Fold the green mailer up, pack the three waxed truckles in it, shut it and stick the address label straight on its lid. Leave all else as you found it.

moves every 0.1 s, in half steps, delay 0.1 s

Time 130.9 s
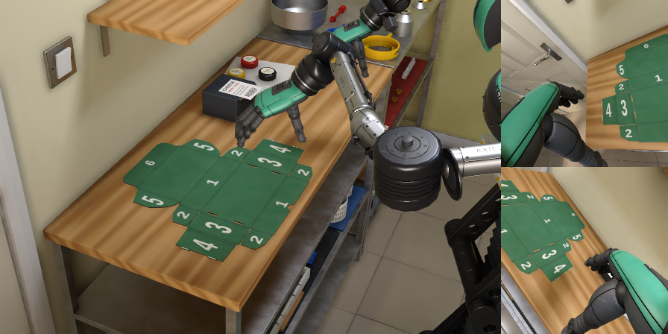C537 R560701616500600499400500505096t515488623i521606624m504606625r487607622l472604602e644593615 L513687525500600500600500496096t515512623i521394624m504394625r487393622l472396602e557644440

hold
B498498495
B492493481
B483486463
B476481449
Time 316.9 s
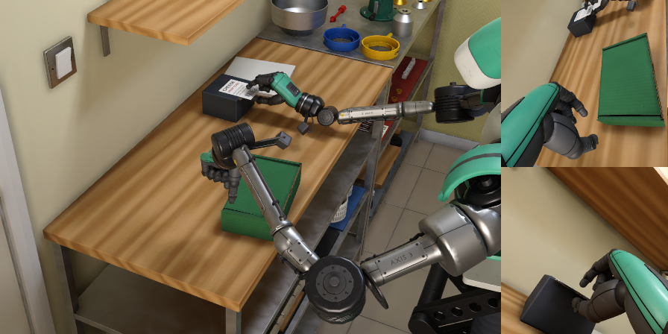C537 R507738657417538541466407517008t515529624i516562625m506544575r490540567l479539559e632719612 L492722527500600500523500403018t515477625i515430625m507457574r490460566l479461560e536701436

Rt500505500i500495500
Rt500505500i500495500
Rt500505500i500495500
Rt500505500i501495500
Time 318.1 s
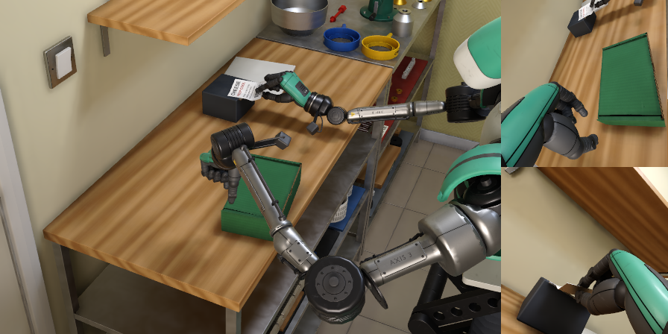C537 R514735654417537542467407516000t516541624i519551626m506544572r490540564l479539557e642719614 L492722527500600500523500403018t515477625i515430625m507457574r490460566l479461560e536701436

R538458479496500495500m500500497r500500497l500500498
R534438480496500493500t502513495m500500497r500500497l500500498
R528442467496498493500m500500497l500500498
R523458448498496494500m500500497r500501497l500501498
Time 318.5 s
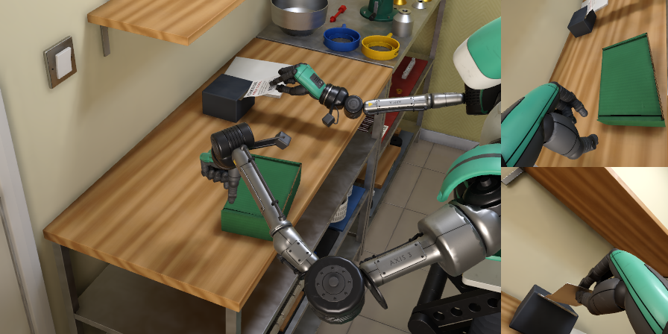C537 R522726649418541541464409518000t515541624i518551626m506544568r490540560l479540554e654715617 L491722527500600500523500403018t515477625i515430625m507457574r490460566l479461560e536702436

R518476426499494496500
R517486406499492496500t503513495m500500497l500501499e521484507
R517492393499492498500m500501498r499501499l500501499e515490502
R517492391499492498500e510500497
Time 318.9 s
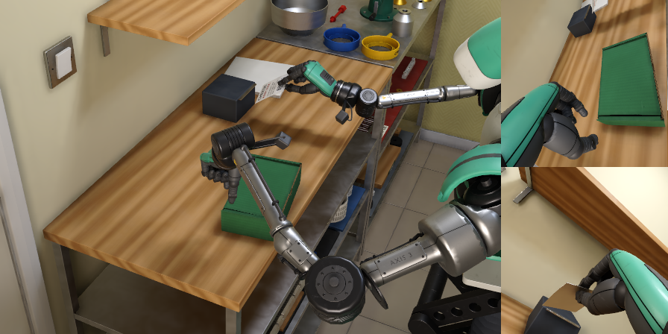C537 R527720633418544537459410518000t515541624i518551626m506544564r490541557l479541552e660711620 L492722527500600500523500403018t515477625i515430625m507457574r490460566l479461560e536702436

R517492391499492498500e505508495
R517492391499492498500r500502499e500514494
R514494390498490501500e493522490
R512494390498490501500
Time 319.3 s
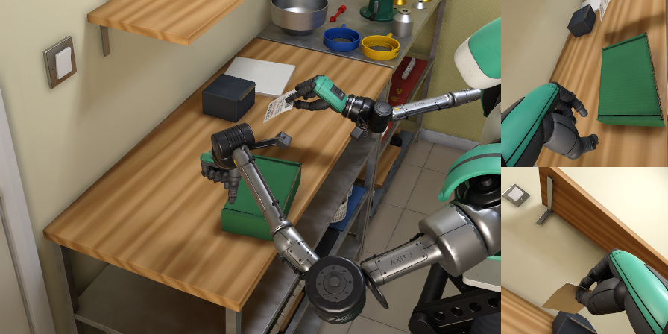C537 R531718609417546532457411516000t515541624i518551626m506545563r490542557l478542551e661712618 L492722527500600500523500403018t515477625i515430625m507457574r490460566l479461560e536701436

R506496390498492499500
R495500389498494499500
R481506391496496501500e446562455
R470510394494498502500e434562444
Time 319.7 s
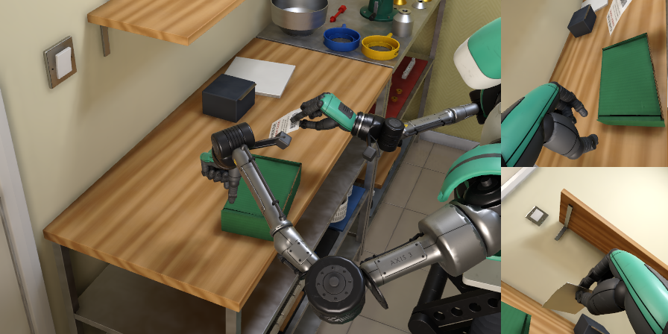C537 R531718585416547527456411515000t515541624i518551626m506545563r490543556l478542551e656721613 L492722527500600500523500403018t515477625i515430625m507457574r490460566l479461560e536702436

R459514399492500502500e429560433
R450516406492502502500e427552427
R455514421494500502500
R465510443494500502500
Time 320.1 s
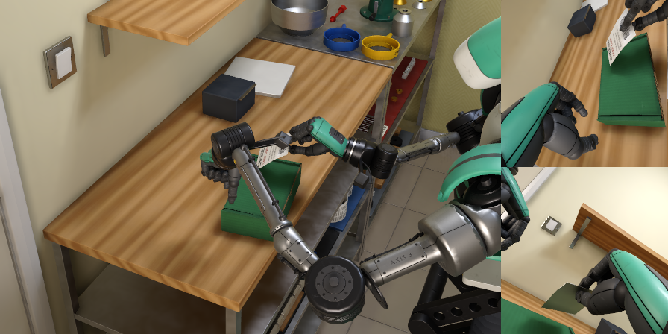C537 R523721563415546525457412520000t515541624i518551626m506545563r490543556l478542551e641734599 L492722527500600500523500403018t515477625i515430625m507457574r490460566l479461560e536701436

R481506470
R495502489
R500500500
hold
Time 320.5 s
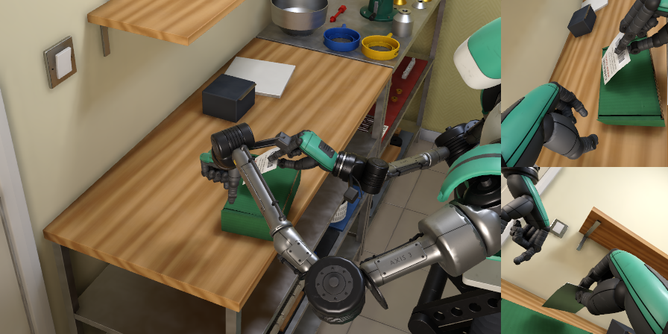C537 R518722555415547524458412522000t515541624i518551626m506545563r490543556l478542551e634738592 L491722527500600500523500403018t515477625i515430625m507457574r490460566l479461560e536701436

hold
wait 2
R501500502t504513495
hold
hold
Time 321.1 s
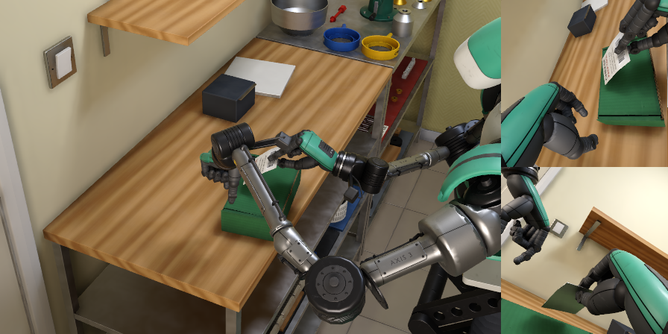C537 R518722555415546524458412522000t515541624i518551626m506545563r490543556l478542551e634738592 L492722527500600500523500403018t515477625i515430625m507457574r490460566l479461560e536701436

R500500500498502501500
R502508499490508503500
R503518497485514504500
R505528495485516504500
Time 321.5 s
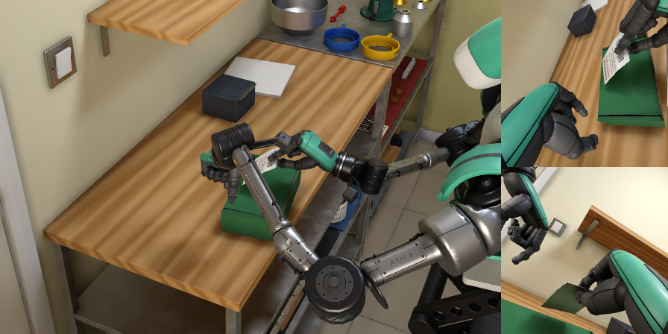C537 R518723555415546524459412525000t516541624i518551626m506545563r490543556l478542551e634738590 L492722527500600500523500403018t515477625i515430625m507457574r490460566l479461560e536701436

R507536494488512503500
R508542498
R508544500e508502500
R510544497e509502504
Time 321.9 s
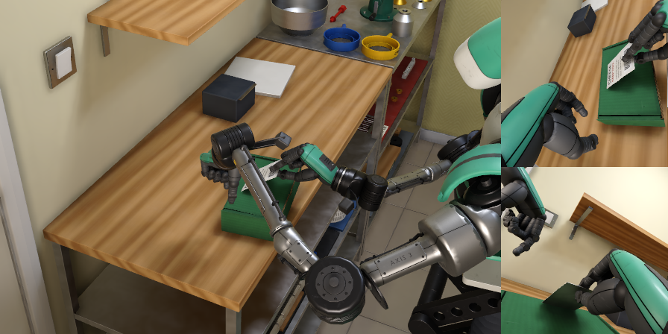C537 R519730554416546528464414536000t516541624i518551626m506545563r490543556l478542551e636742584 L491722527500600500523500403018t515477625i515430625m507457574r490460566l479461560e536701436

R512538497
R508522498
hold
hold
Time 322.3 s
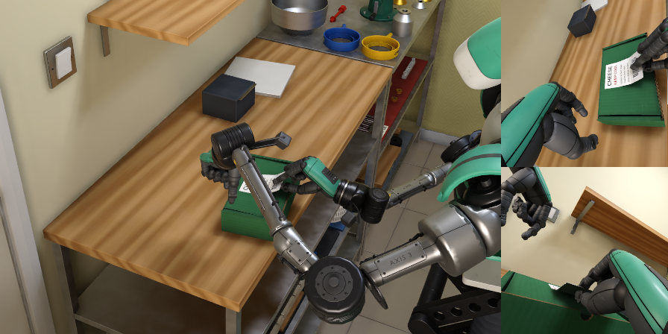C537 R521738554416546528464414536000t516541624i518551626m506545563r490543556l478542551e638742585 L492722527500600500523500403018t515477625i515430625m507457574r490460566l479461560e536702436

hold
L507504519
L516510541
L525516572
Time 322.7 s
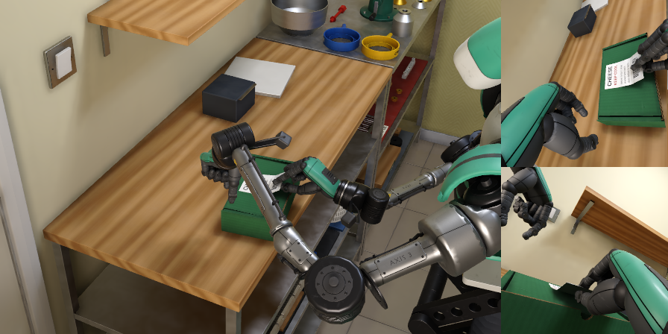C537 R521738554416547528464414536000t516541624i518551626m506545563r490543556l478542551e638742585 L492723528500600500523500403018t515477625i515430625m507457574r490460566l479461560e536702437

L533522595
L538524606
L537524602
L528526575
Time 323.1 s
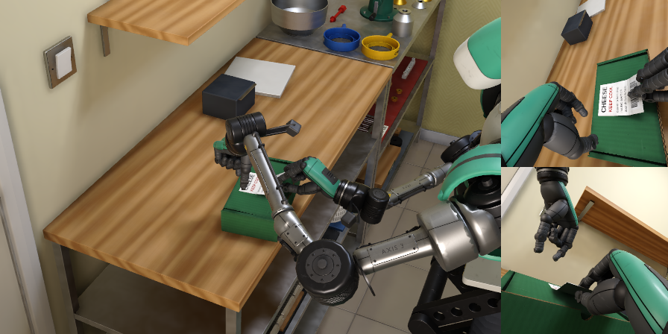C537 R521738554416547528464414536000t516541624i518551626m506545563r490543556l478542551e638742585 L499727547500600499523499403018t515477625i515430625m507457574r490460566l479461560e535704451

L519532546
L510538520
Rt504512496 L505540505
L502536499
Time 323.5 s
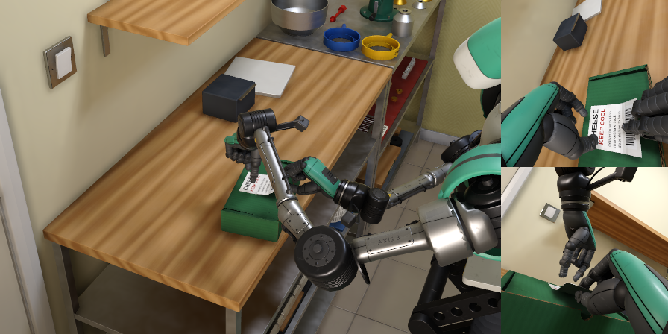C537 R521738554416547528464414536000t516541624i518551626m506545563r490543556l478542551e638742585 L503734559500600499523499403019t515477625i515430625m507457574r490460566l479461560e536707459

L501528498
L501516498
Lt500499500i500499501
hold
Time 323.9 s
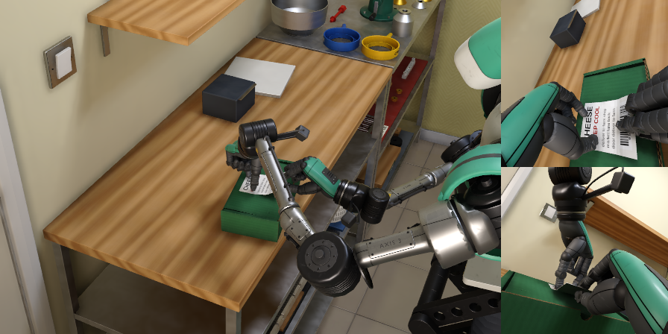C537 R521738554416547528464414536000t516540624i518550625m506545563r490543556l478542551e638742585 L504739559500600500524500403019t515477624i515430625m507457574r490460566l479461560e537709458

hold
R498496501t503510497i501489496 L499502498
R494490502t501503499i500496499 L501492498
R494488502t500499500i500501500 L504480499i500499500
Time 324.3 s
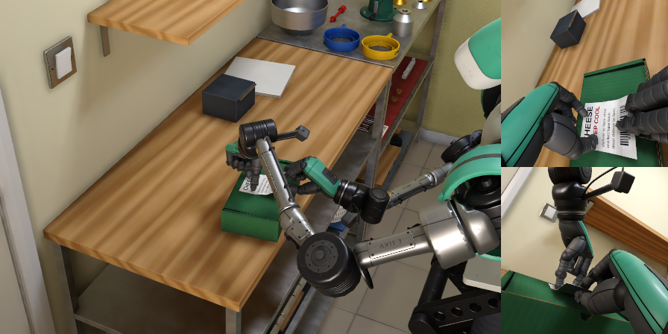C537 R521738554416547528464414536000t516540624i518551625m506545563r490543556l478542551e638742585 L504739559500600500524500403018t515477625i515430625m507457574r490460566l479461560e537709458

R496492501t500499500i500502500 L510474497e494486493
R500494500t500499499i500503500 L525482493
Rt501498499i500504500 L534496488
Rt501495499i499513501m500500502r500499501l500499501 L525510493
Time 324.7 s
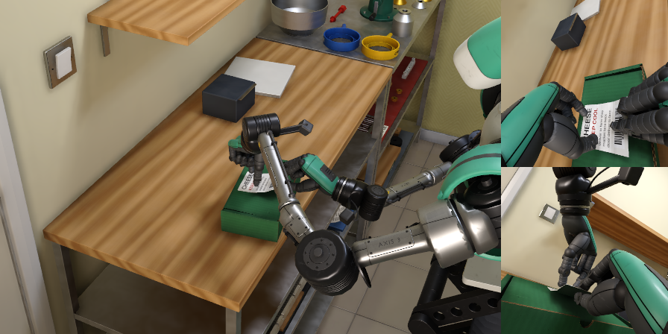C537 R520736554416547528464414536000t515538625i518550625m506545563r490543556l478542551e637742585 L506735558500600500523500403018t515477625i515429626m507457574r490460566l479461560e536708457

Rt500492500i498516499m500499505r500500503l500500503 L508522498
Rt499492501i498510499m500500506r500499504l500499504 L500526500
Rt499494501i499503500r500498507l501497504 L500526500
R504498499m500501504l501498504 L500516500
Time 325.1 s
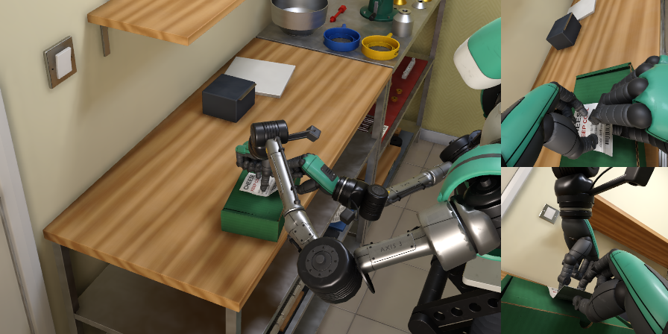C537 R520736554416547528464414536009t515530624i516563625m506544568r490542559l478541554e637742585 L509739557500600500523500403018t515477625i515429625m507457574r490460566l479461560e537710455

R508496498m500500502r500499504l501499504 L501514498
R512496497t500502499m500500502r500500502
R513496496t500505499m500500502r500500502 L499514498
R517496495t500506499l500500501
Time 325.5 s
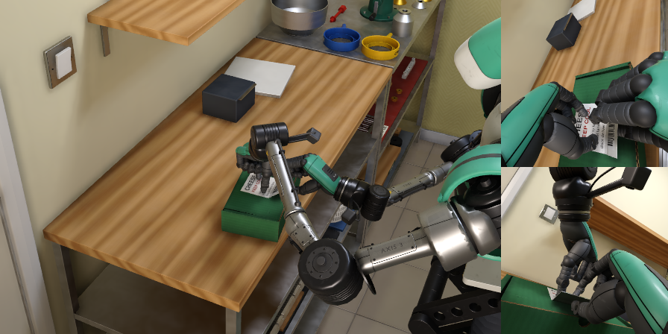C537 R521736554416547528464414536014t515524625i516562626m506545571r490540565l479539559e638742585 L509739557500600501523501403019t515477625i515431625m507457574r490460566l479461560e537710455

R519496493t500507498m500500502
R523496491t500508498i499499500
R523496491t500509498m500499501 Lt498498499i498496501
R523496491t501509498 Li498495501
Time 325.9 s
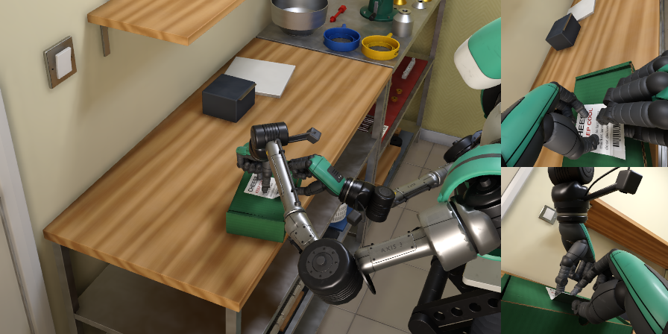C537 R524736553416546528464414536013t514526625i516562626m506545573r490540566l479539560e640742585 L510739557500600501523500403018t517478625i516433625m507457574r490460566l479461560e537710455

R523494491t501509498m500499501 Li498494501
R517494493t502509498 Li498492502
Rt500501500 Li498491502
Rt500498501 Lt500501501i498491502
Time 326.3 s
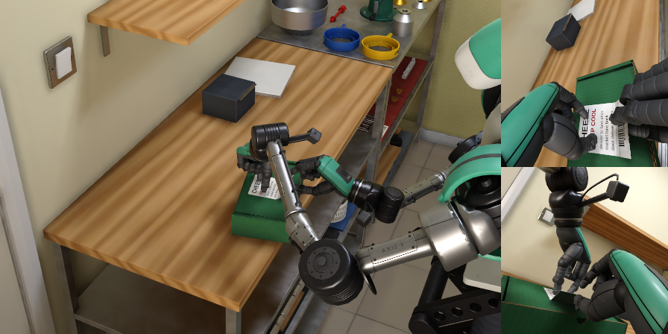C537 R528735551416546528464414536003t515534623i515561626m507543574r490540566l479539560e642743585 L510739557500600501523501403015t514476624i515434624m507457574r490460566l479461560e537710455

Li498490502
R497502503
Lt501500500i498488501
L496518499
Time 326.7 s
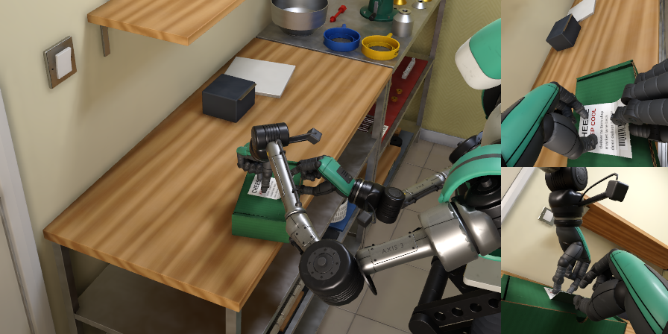C537 R528735551416546528464414536004t515533624i515561626m507543574r490540566l479539560e643743585 L510739557500600501523501403016t514477625i515434625m507457574r490460566l479461560e537710455

L496522499i498487501
R498502501 L496524499
R501502502 Li498487501
R504504501 Li498486501
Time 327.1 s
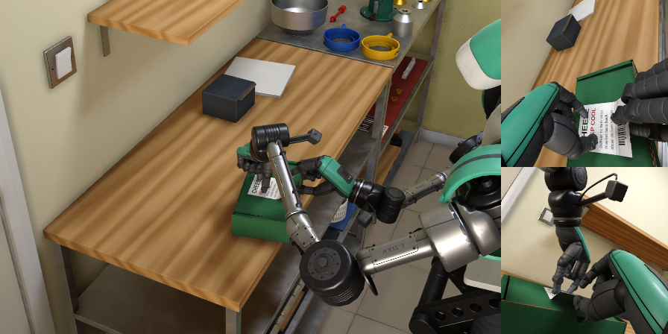C537 R529735551416546528464414536005t515533624i515561626m507543574r490540566l479539560e643743585 L510739557500600501523501403017t515476624i515432625m507457574r490460566l479461560e537710455

R506504500
R508504500 L496524501i498486502
R508502500 Lt500501500
R506502500 Li498486502
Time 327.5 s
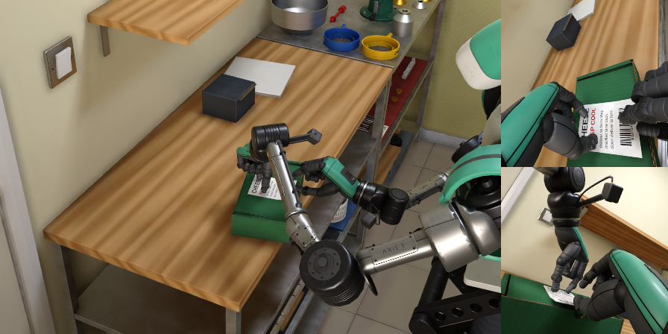C537 R531736551416546528464414536005t515533624i515561626m507543574r490540566l479539560e644743585 L510739557500600501523501403017t515476624i515431625m507457574r490460566l479461560e537710455

hold
Li498485502
R497502503 Li498484502
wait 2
Li497483501
R493504504 Li498483501
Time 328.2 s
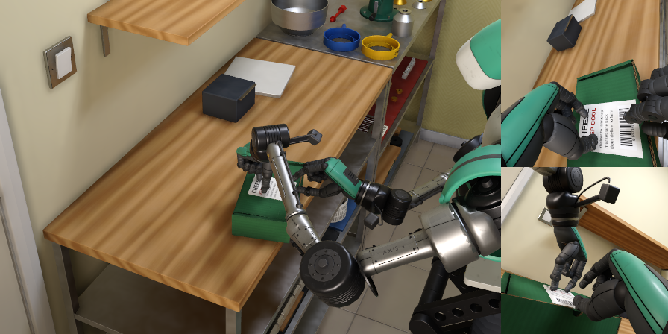C537 R532736551416546528464414536005t515533624i515561626m507543574r490540566l479539560e645743586 L510739557499600502523502403017t515477624i515432625m507457574r490460566l479461560e537711454

Li498482501
hold
hold
R516504491e507500502 L496508501i498482501
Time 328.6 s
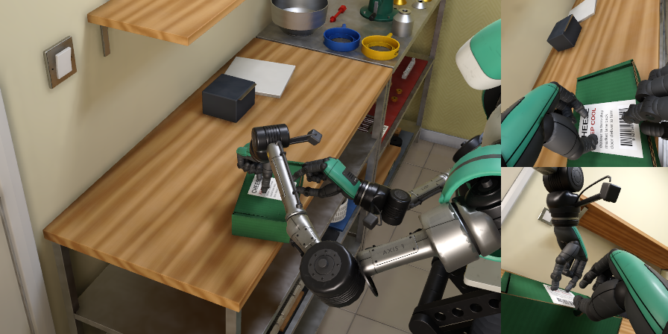C537 R532736551416546528464414536005t515533624i515561626m507543574r490540566l479539560e645743586 L510739557499600502523502403017t515477624i515431625m507457574r490460566l479461560e537711454

R536512479e518502499 L498494501496498499500i498481501
R536528473e520504490 L508482498496490499500i498486500
R525544472e514506484 L524472491498484501500i500501500
R515552473e505506482 L554478485i501513499
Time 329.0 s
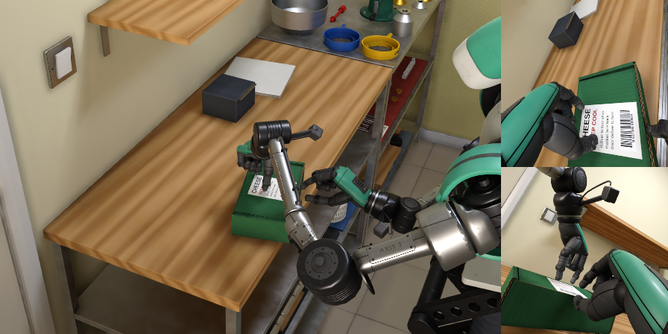C537 R537741547416547528464414536005t515533624i515561626m507543574r490540566l479539560e648743585 L511736557500600500528500404027t515477624i513413626m507457574r490460566l479461560e537710454

R506552477 L572494484500496500500i502515499
R499532488 L553512489i501511499
L524526495i501505500
L506528500
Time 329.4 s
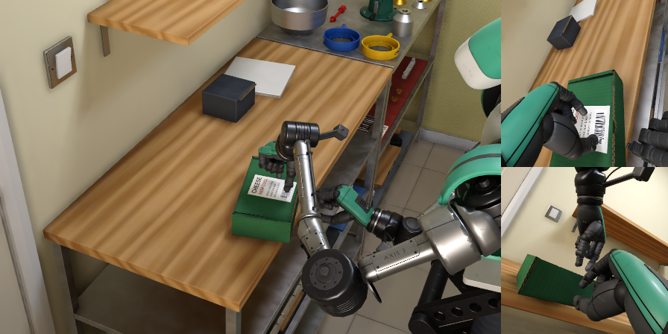C537 R539749542416546528464414536005t515533624i515561626m507543574r490540566l479539560e648745582 L522736553499600500531501405020t515477624i515428625m507457574r490460566l479461560e538711450

L502526499
L502514499
hold
R500502500
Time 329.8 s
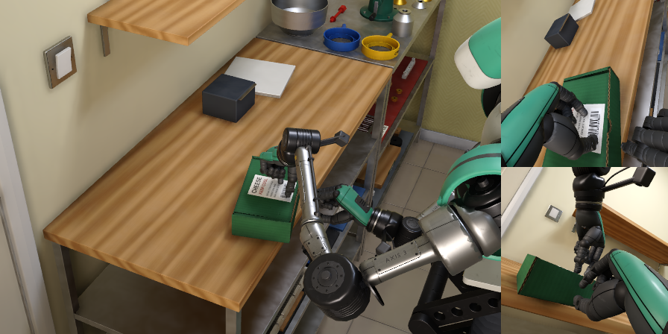C537 R539749543416546528464414536005t515533624i515561626m507543574r490540566l479539560e648744582 L523739554499600501531501405019t515477624i515429625m507457574r490460566l479461560e539713449

L500510500i500501500
hold
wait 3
R500498500
R502498499
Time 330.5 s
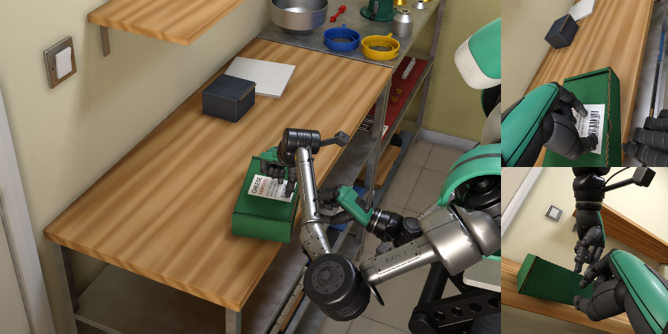C537 R539749543416547528464414536005t515533624i515561626m507543574r490540566l479539560e648745582 L523739554499600501531501405019t515477624i515430625m507457574r490460566l479461560e539713449

hold
hold
hold
L499488498t500506500i500493500
R496500501 L499464498t500512500i500485500
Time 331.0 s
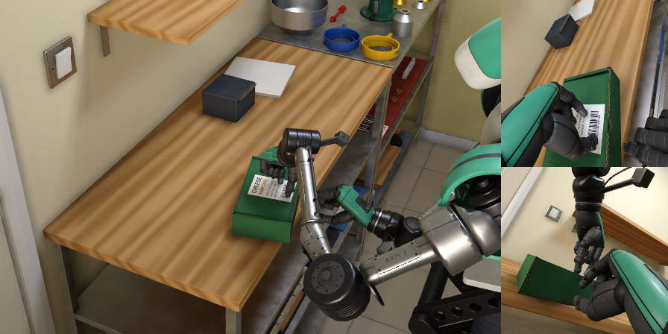C537 R539749542416547528464414536005t515533624i515561626m507543574r490540566l479539560e648745582 L523739554499600501531501405019t515477624i515430625m507457574r490460566l479461560e539713449

R486500502 L493438498t500516500i500482500
R474500505 L490432488t500518500i500483500
R471500506498500501500 L485444463501496502500t500518500i500484500
R473500508 L479462433502492501500t500517500i500485499
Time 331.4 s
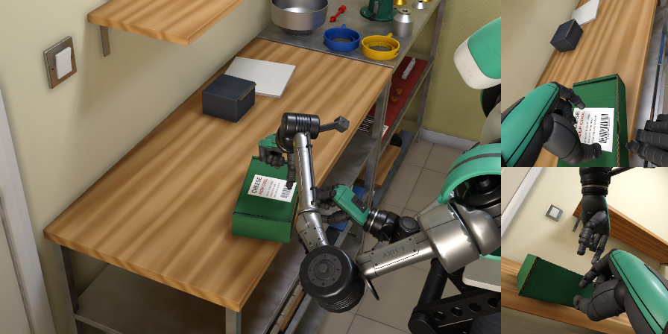C537 R536749543416547528464414536005t515533624i515561626m507543574r490540566l479539560e647745581 L522729552500600500531500405044t515493624i515411625m507457574r490460566l479461560e537709450

R474498510 L472468402504488501500t500512499
R474498510i500502499 L468466380507486502500e523472383
R477500507 L469466376507484502500
R479500506i500503500 L471470385505486503500
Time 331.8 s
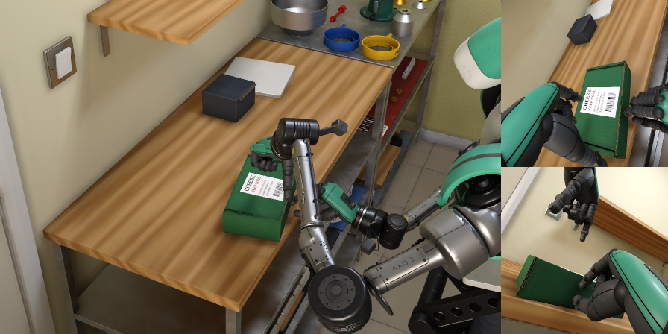C537 R530749545416547527464414537004t515533624i516559625m507543575r490540566l479539560e643745580 L516720533498600504539505408069t515510624i515396624m507457574r490460566l479461560e539705431

R487500506i499504501 L477478413504490501500
L485486442502494499500
L492492471500496500500
hold
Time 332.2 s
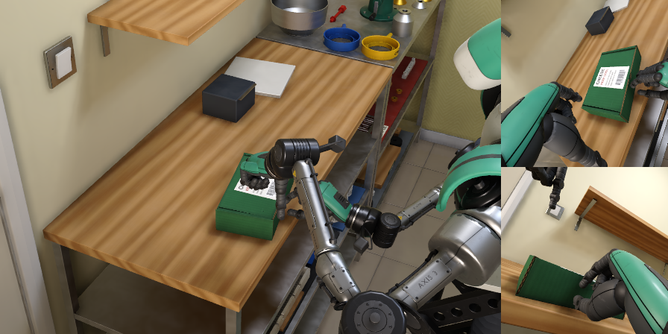C537 R527749546416547527464414537005t515532624i515561625m507543575r490540566l479539560e641745580 L511715514496600508546509412069t515511623i515396624m507457574r490460566l479461560e547698412

hold
Ri500502501
R502498499t500496500i499506501
R515490500t500490500i499513500
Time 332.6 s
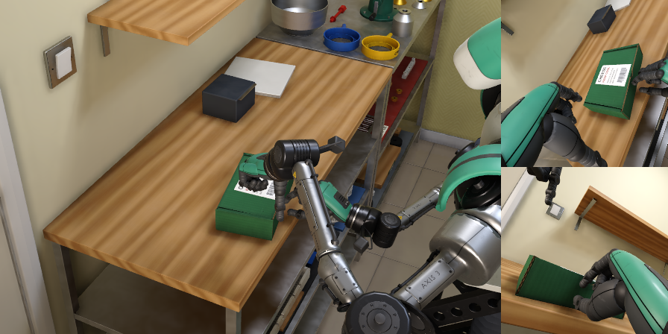C537 R527749546416547527464414537005t515532624i515562625m507543575r490540566l479539560e641745580 L510715513495600507547509412069t515511623i515396624m507457574r490460566l479461560e548697412

R531480499t500485500i499520499
R543468504501500498500t500483500i500517499
R544462515502496493500t500482500i500514500e533486534
R531460537502492487500t500482500i501513500e530474556
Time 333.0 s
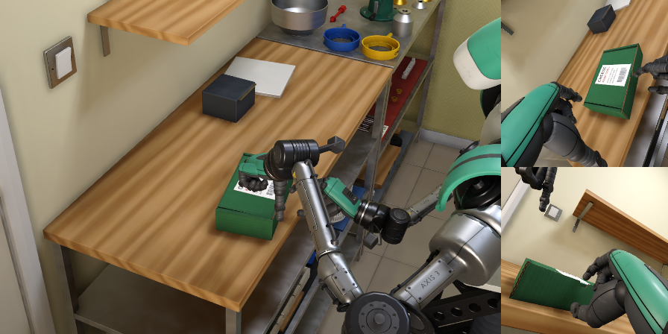C537 R533745546416547527464414536028t515518624i514580625m507543575r490540566l479539560e646744582 L510715513495600507547509412069t515511623i515396624m507457574r490460566l479461560e548697412

R513458561503486480500t500482500i500515500
R502454580503480474500t500483499i500515499
R500448594504478470500t500488499i500511499e524420607
R499444600506476469500e520396613
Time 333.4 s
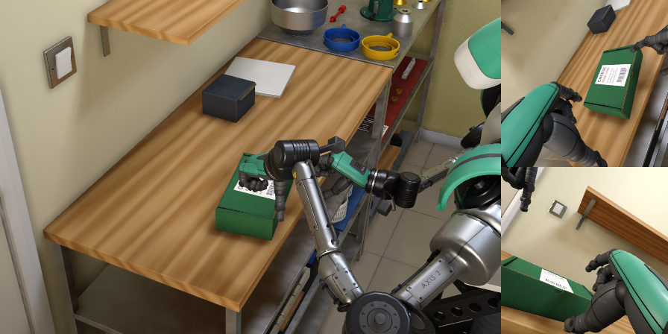C537 R538736558421558520448420530060t515496624i515599625m507543575r490540566l479539560e653736598 L510715513495600507547509412069t515511623i515396624m507457574r490460566l479461560e548697412

R499444600505476467500e523378604
R500448594503478468500e524374585
R498452582502480472500e524382562
R499464563502484479500
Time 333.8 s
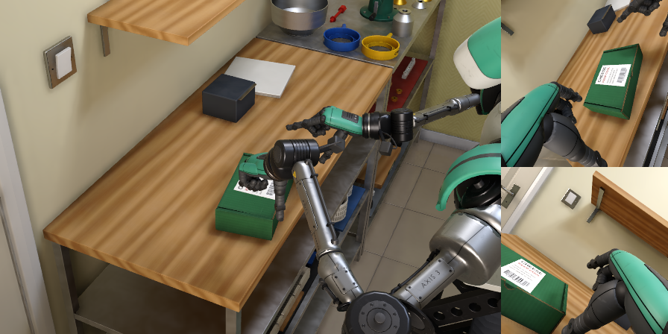C537 R538725579434575510427434516069t515489623i515604624m507543575r490540566l479539560e658711620 L510715513495600507547509412069t515511623i515396624m507457574r490460566l479461560e548697412

R499474542502490485500
R502490520500496492500
hold
R500502500
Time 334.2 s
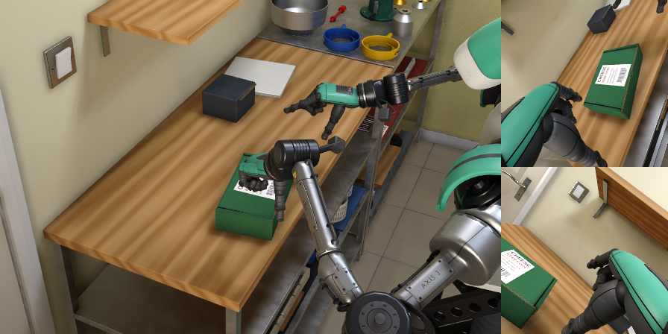C537 R538720588443582506419443508069t515489623i515604624m507543575r490540566l479539560e661698625 L510715513495600507547509412069t515511623i515396624m507457574r490460566l479461560e548697412

hold
R500500500
hold
hold
